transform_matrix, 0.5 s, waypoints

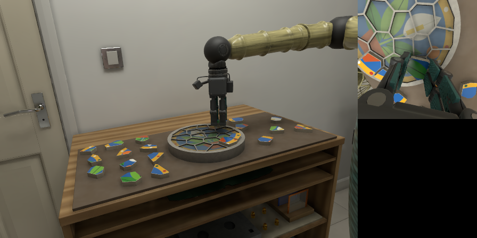R 643 -108 89, -1 0 -100, 65 -76 -1, 39. Base. Camera 74 440 343, 79 -53 -30, -57 -82 -7
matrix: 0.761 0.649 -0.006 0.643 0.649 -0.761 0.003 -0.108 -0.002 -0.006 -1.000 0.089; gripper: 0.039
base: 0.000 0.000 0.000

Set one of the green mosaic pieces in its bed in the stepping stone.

matrix: 0.515 0.857 -0.002 0.636 0.857 -0.515 0.004 -0.059 0.002 -0.003 -1.000 0.086; gripper: 0.032
